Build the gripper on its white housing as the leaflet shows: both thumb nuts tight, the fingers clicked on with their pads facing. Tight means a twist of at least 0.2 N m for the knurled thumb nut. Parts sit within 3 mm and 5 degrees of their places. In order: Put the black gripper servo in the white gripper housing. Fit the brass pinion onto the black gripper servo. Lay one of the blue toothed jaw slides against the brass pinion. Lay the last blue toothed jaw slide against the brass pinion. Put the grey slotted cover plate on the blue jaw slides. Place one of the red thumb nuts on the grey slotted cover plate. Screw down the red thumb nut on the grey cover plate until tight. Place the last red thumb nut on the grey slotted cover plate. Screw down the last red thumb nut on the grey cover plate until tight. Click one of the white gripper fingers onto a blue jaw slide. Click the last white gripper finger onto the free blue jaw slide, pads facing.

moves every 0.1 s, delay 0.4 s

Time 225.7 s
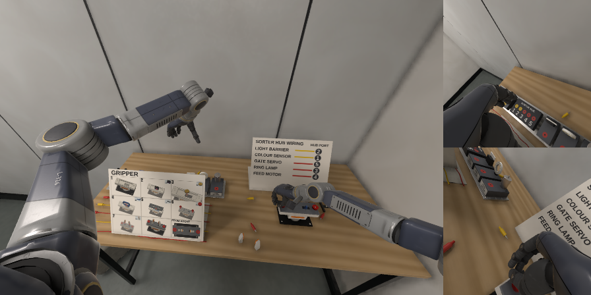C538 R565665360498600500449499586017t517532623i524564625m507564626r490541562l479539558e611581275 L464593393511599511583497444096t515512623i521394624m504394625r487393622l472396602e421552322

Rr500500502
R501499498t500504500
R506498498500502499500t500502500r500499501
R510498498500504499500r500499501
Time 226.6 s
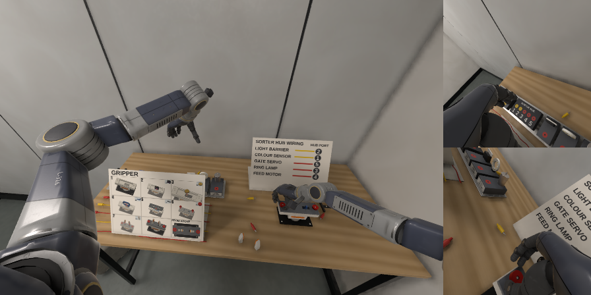C538 R569665360499600499453500588030t515524624i524569625m506569625r490540566l479539560e612580274 L464593393511599511583497444096t515512623i521394624m504394625r487393622l472396602e421552322

hold
R499500498
R499501498t500504500i500496500m500495500
Ri500495500
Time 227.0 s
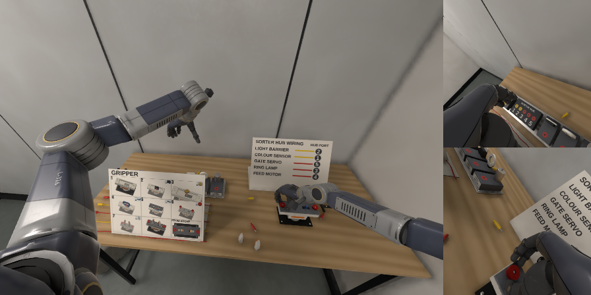C538 R570664360500600500454500589030t515524624i524569625m506569625r490540566l479539560e612579273 L464593393511599511583497444096t515512623i521394624m504394625r487393622l472396602e421552322

Rt500504500i500495500m500495500
Rt500504500i500495500m500495500
Rt500499500i500495500m500495500
Ri500495500m500497500
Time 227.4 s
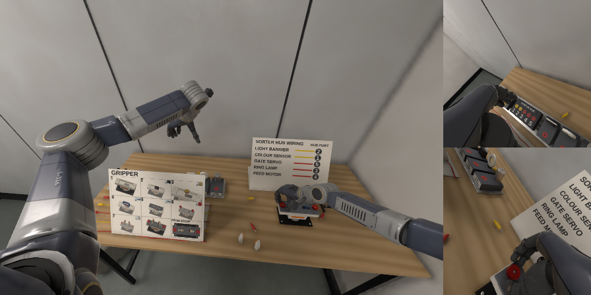C538 R570665360500600500454500589027t515526624i524568625m506567626r490540566l479539560e612579273 L464593393511599511583497444096t515512623i521394624m504394625r487393622l472396602e420552322

Rt500501500i500499500
Rt501517496i499493498m500492497r500500499l500500499
Rt503531489i497487495m500486493r500500497l500500497
Rt504539482i497481492m499481490l501500497
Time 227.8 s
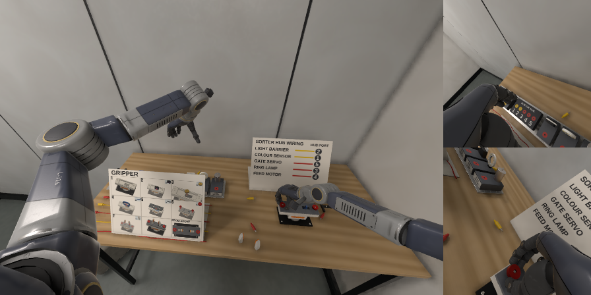C538 R570665360500600500454500589020t515527625i524562626m506562626r490540566l479539560e612579273 L464593393511599511583497444096t515512623i521394624m504394625r487393622l472396602e420552322

Rt503534485i497483493m499483491r500500497
Rt502526490i497487495m499487493r500500497l501501498
Rl500500498
Rr500500497l500500498
Rm500487494r500500497l500500498
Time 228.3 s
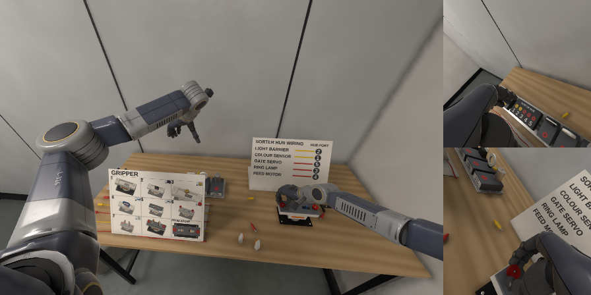C538 R570665360500600500454500589015t516530624i525560625m506561625r490540563l479539557e612579273 L464593393511599511583497444096t515512623i521394624m504394625r487393622l472396602e420552322

hold
Rr500501498l500501498
hold
hold
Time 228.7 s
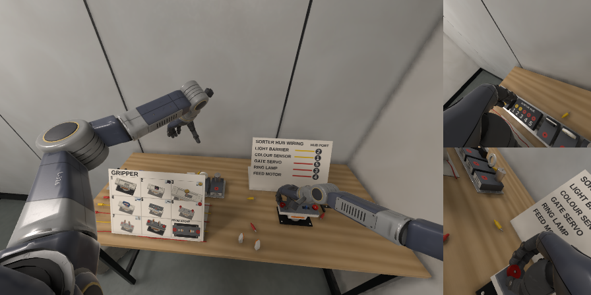C538 R570665360500600500454500589016t516530624i523561625m505561625r490540560l479540554e612579273 L464593393511599511583497444096t515512623i521394624m504394625r487393622l472396602e420552322

R500499499500506500500t502526490r500501499l500501498
R500499499500512500500e496480511
R500499499500514500500
R500499499500514500500r499501499e493485512
R500499499500515500500t505530488i498486494m499484493e497498504
R500499499500515500500t507533485i498484493m499482491r499501499
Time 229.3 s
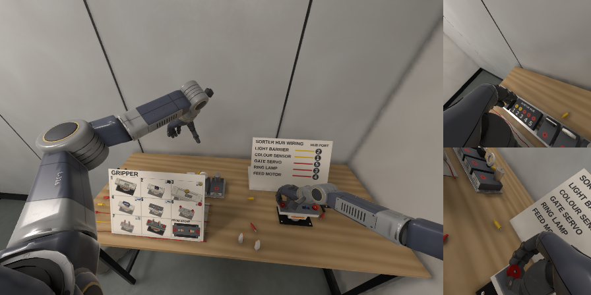C538 R570665360500600500460500592016t515530624i523561625m506561625r490541557l478541552e612575276 L464593393511599511583497444096t515512623i521394624m504394625r487393622l472396602e420552322

R501499499500515500500t509536483i497483493m499480490r500501499
R501499500500515500500i497484493
R501499500500514500500t511536483
R501499500500512500500t512535484
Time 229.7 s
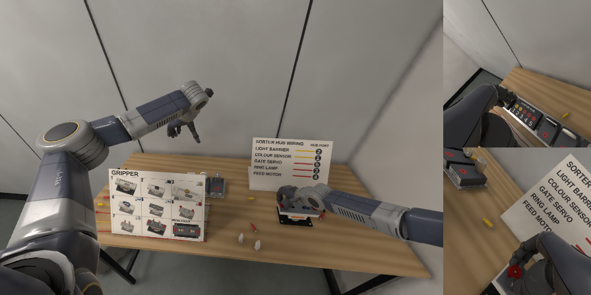C538 R570665360500600500480500598015t511530624i523559625m505562626r490542556l478542551e611572278 L464593393511599511583497444096t515512623i521394624m504394625r487393622l472396602e421552322

R501498500500507500500
Rt514535484i495484493
hold
hold
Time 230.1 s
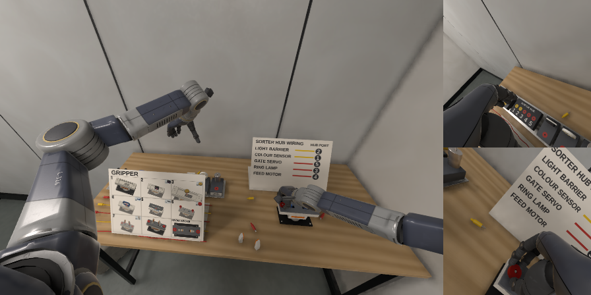C537 R570665360499600500501500600013t509532623i525559625m503560625r490543556l478542551e611576277 L464593393511599511583497444096t515512623i521394624m504394625r487393622l472396602e421552322

Rt516536483i497483493
hold
R501499500500502499500
R501499500500505500500i495482492m503483491e496500505
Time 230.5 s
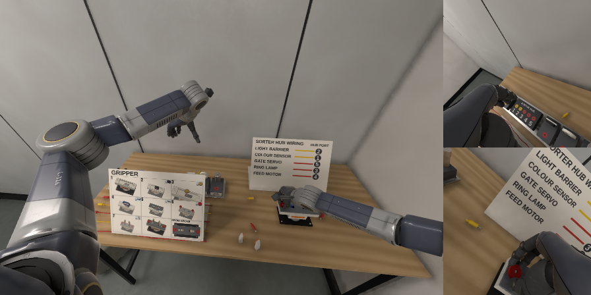C538 R570665360499600500504500600013t508531623i524559625m502560625r490543556l478542551e611577277 L464593393511599511583497444096t515512623i521394624m504394625r487393622l472396602e421552322

R500499500500508500500
R500499500500510500500
R497499499500510500500t514537482i494480491
R497499499500509500500
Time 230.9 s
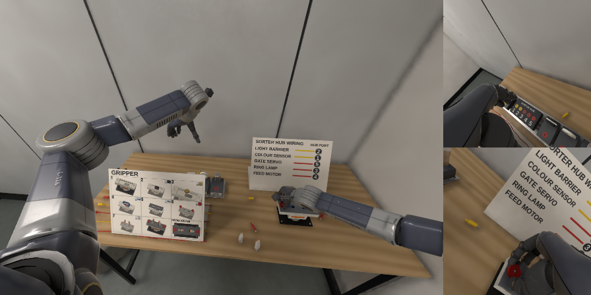C538 R570665360500600500506500600013t510532623i526559625m503560625r490543556l478542551e610577277 L464593393511599511583497444096t515512623i521394624m504394625r487393622l472396602e421552322

R497499499500508500500
Rt515537481m496486492
Rm497490495
R494498499500500501500
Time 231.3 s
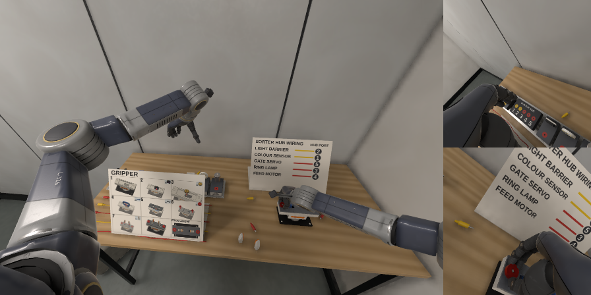C538 R571665360500600500520500598015t511530624i523561625m509559625r490543556l478542551e609579278 L464593393511599511583497444096t515512623i521394624m504394625r487393622l472396602e420552322

Rm500494497
R493499501i499475489m500500501
Rt512535482m500505503
R498499500500500500500
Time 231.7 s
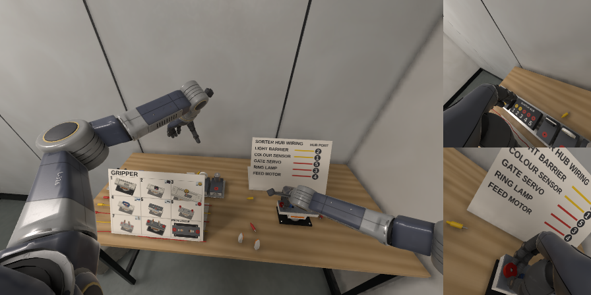C537 R572665360501600500526500597010t514532623i521562625m506551621r490543556l478542551e609580278 L463593393511599511583497444096t515512623i521394624m504394625r487393622l472396602e420552322

Rt510533484i500478491m500495496
hold
Rt501517491i500486495m499490495
hold
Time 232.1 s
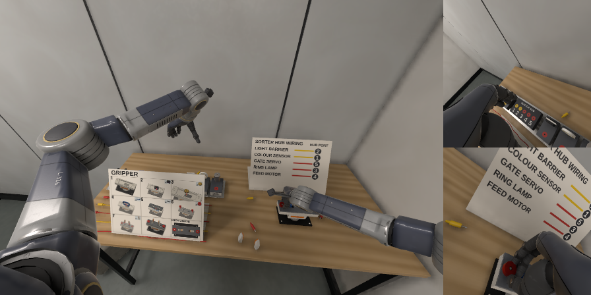C537 R572665360501600500527500596008t516534623i520562625m506550621r490543556l478542551e609580278 L463593394511599511583497444096t515512623i521394624m504394625r487393622l472396602e420552322

Rt501516493
Rt501510496i498487495m501500501r500500501l500500501
Rt500491504i499498498m501512505r500499502l500500503
Rt499473507i500510500m502524507r500498506l501498507
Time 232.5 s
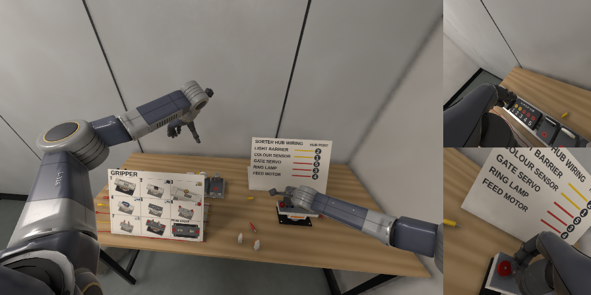C538 R574665360502600500528500596000t518552617i522555624m505544618r490543556l478542551e609579277 L463593393511599511583497444096t515512623i521394624m504394625r487393622l472396602e420552322

Rt498468508i501513500m501527507r500498509l501498505
Rt498462509i500510501m501524508l500499503
Rt499459508m501512503l500500502
R492505493t502458506
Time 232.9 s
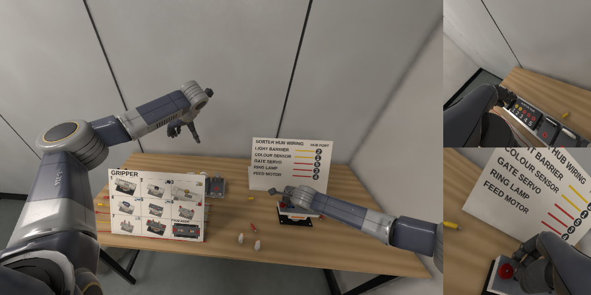C538 R574664360502600500528499596000t517555616i523559625m505544617r490542557l478541552e609579277 L463593393511599511583497444096t515512623i521394624m504394625r487393622l472396602e420552321

Rt506464503m500501500
Rt502497500l500500501
Rt500513500
Rt499517500
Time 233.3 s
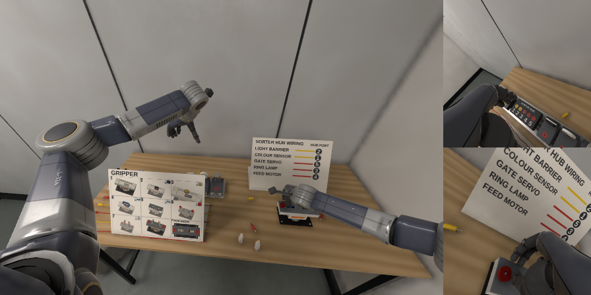C538 R573664360501600500527499596031t512525624i524570626m506570625r490540566l478540557e609580277 L463593393511599511583497444096t515512623i521394624m504394625r487393622l472396602e420552321

Ri500501500l501500501
Rt500505500
Rl501499501
R498495499500499501500
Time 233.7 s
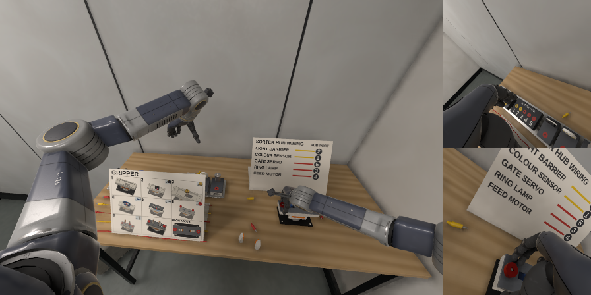C538 R572665360501600500527500596041t515515625i523570626m506571625r490540566l478540559e609580277 L464593393511599511583497444096t515512623i521394624m504394625r487393622l472396602e421552322

R495488500t500501500i500501499
R494483501
R496482500
R499487499i500500501
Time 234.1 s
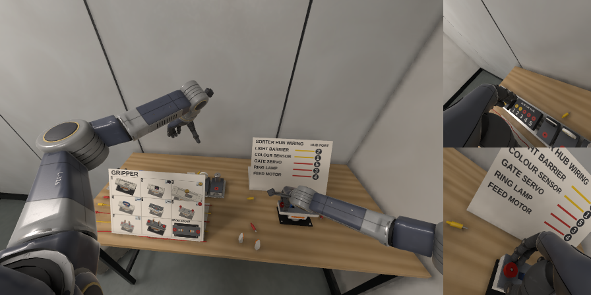C538 R572665359500600500526500596034t515522625i523571626m506571625r490540566l479539560e610579277 L464593393511599511583497444096t515512623i521394624m504394625r487393622l472396602e421552322

R500494499
hold
hold
hold
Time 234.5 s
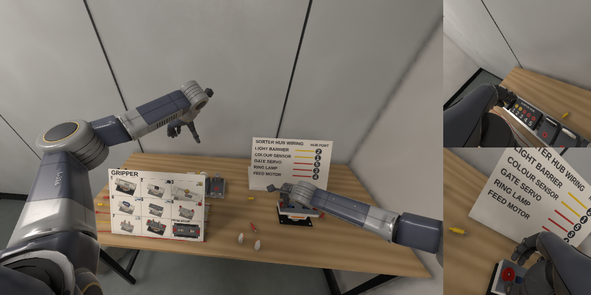C538 R570658360500600500526500597034t515523625i524571625m506571625r490540566l479539560e610576277 L464593393511599511583497444096t515512623i521394624m504394625r487393622l472396602e421552322

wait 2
R500499498t500496501i500506501m500495497
Rt499485502i497518502m499483485
Rt500473500i496528500m499476469
Rt500471498i495527497m500480460
Rt501479497i494517496m501490466
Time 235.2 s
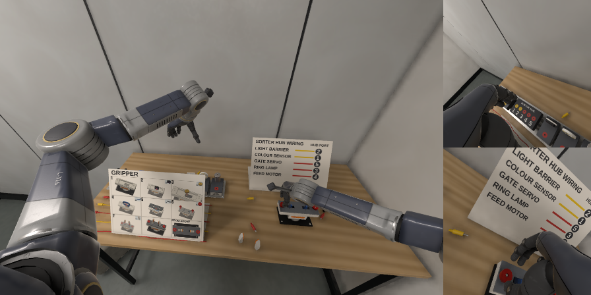C538 R570657360500600500526500597034t515523625i523571626m506571625r490540566l479539560e610576277 L464593393511599511583497444096t515512623i521394624m504394625r487393622l472396602e421552322

hold
Rt500496499m500499492
hold
hold
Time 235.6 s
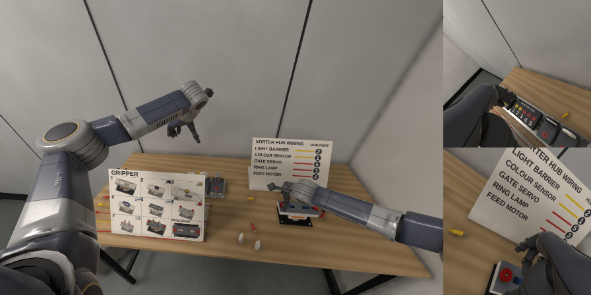C538 R570657360500600500526500597064t515494625i519601626m505545588r490540566l479539560e610576277 L464593393511599511583497444096t515512623i521394624m504394625r487393622l472396602e421552322

R494492495501499501500t500505501i500495501e501494500
R487486490501497503500t500513501i500488501e504491497
R475489481501494506500t500514501i500488501e506498493
R464497473502492508500t500511500i500492499e506506491
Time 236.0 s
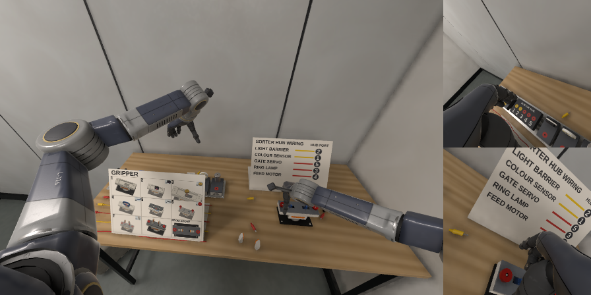C538 R570657360500600500526500597072t515487623i515605624m506543575r490540566l479539560e610576277 L464593393511599511583497444096t515512623i521394624m504394625r487393622l472396602e421552322

R457504468502491510500t500509499i500491499
R454509466501490511500t500512500i500489500
R454512467501489511500t500513500i500487500
R455514468501490511500t500512500i500487500e497524493
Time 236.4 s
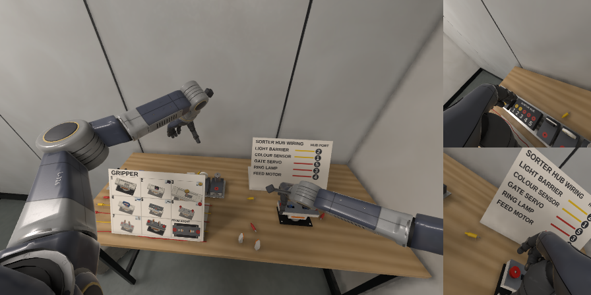C538 R559653353492600502518500598051t515502625i515591626m506543575r490540566l479539560e613575274 L464593393511599511583497444096t515512623i521394624m504394625r487393622l472396602e421552322

R460516471500491510500t500510500i500488500
R467518476500492508500t500509500i500495500
R477518483500495505500t500499500
R487516489499497503500t500507499i500490498m500500499r500500499l500500499
